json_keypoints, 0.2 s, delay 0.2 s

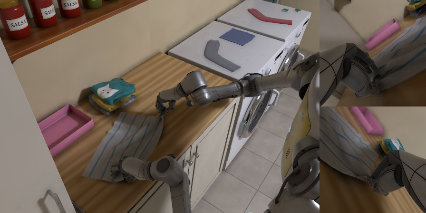R 622 -184 59, 10 -8 -99, 97 24 8, 0, tips 19 53 130, 18 64 136, 5 56 132, -11 56 131. L 638 169 25, 41 5 -91, -91 -1 -41, 33, tips 15 -27 133, 25 -76 135, 6 -76 135, -11 -77 131. Base. Camera 265 660 915, 31 -68 -67, -91 -41 0
{"right": {"points": [610.2, -174.4, 177.6, 612.3, -186.4, 57.8, 631.7, -181.7, 59.3], "thumb": [19.3, 53.0, 130.1], "index": [17.5, 64.4, 135.5], "middle": [5.1, 55.8, 132.5], "ring": [-11.1, 55.9, 131.1]}, "left": {"points": [589.2, 162.3, 134.4, 614.2, 168.6, 14.3, 662.2, 169.1, 35.8], "thumb": [14.8, -27.3, 133.4], "index": [24.6, -76.0, 135.2], "middle": [6.3, -76.2, 135.3], "ring": [-11.5, -76.7, 131.2]}, "base": [0.0, 0.0, 0.000]}

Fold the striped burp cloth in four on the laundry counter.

{"right": {"points": [604.6, -183.0, 171.1, 606.7, -195.9, 51.3, 626.2, -191.6, 52.9], "thumb": [21.1, 76.9, 116.1], "index": [21.6, 39.8, 125.2], "middle": [5.8, 50.8, 129.7], "ring": [-11.1, 55.8, 131.1]}, "left": {"points": [589.0, 162.5, 133.7, 611.6, 168.7, 12.5, 664.2, 169.2, 36.0], "thumb": [13.7, -21.8, 134.7], "index": [24.6, -76.2, 135.2], "middle": [6.2, -76.4, 135.3], "ring": [-11.4, -76.9, 131.2]}, "base": [0.0, -0.1, 0.000]}
